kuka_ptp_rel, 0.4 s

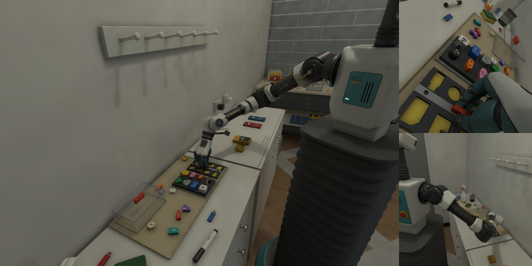R joints -12 55 89 79 -47 -42, 368 -478 851, 0 0 -100, 87 49 0, 6, tips 15 35 125, 24 56 126, 6 57 126, -10 40 66, -21 39 59. Torso joints 456. Base. Camera 859 262 1487, -47 -76 -45, -84 54 -3

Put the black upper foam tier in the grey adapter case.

PTP_REL {A1 -3.25, A2 6.91, A3 6.15, A4 2.12, A5 2.21, A6 6.76}
GRIP(0.0)
SET_thumb({thumb_x 0.0, thumb_y 4.7, thumb_z -2.5})
SET_index({index_x -0.2, index_y -1.4, index_z -1.3})
SET_middle({middle_x 0.1, middle_y -1.5, middle_z -1.2})
SET_ring({ring_x 0.0, ring_y 0.0, ring_z -2.7})
SET_little({little_x 0.6, little_y 0.1, little_z -3.3})
